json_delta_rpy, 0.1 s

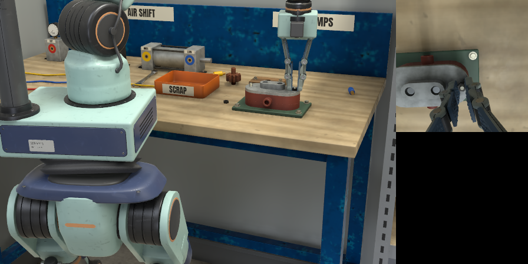R 366 -413 77, 1 0 -100, -6 -100 0, 12. Camera -1048 -367 487, 92 14 -36, 14 -99 -2

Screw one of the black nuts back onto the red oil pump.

{"arm": {"grip": 0.20}}
